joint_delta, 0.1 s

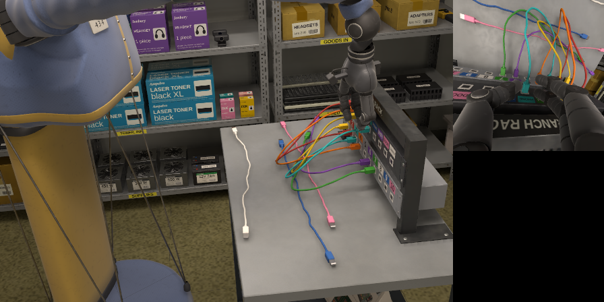R joints 108 28 -115 91 -62 21 37, 852 -82 191, -1 21 -98, -47 86 19, 23, tips 0 -23 176, 15 22 178, -15 22 178. Torso joints 776. Base. Camera 882 -1335 802, -26 83 -49, 96 25 -7

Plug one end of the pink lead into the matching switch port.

R515533513542481489554501t500499500i500501500m500500500 B500500500
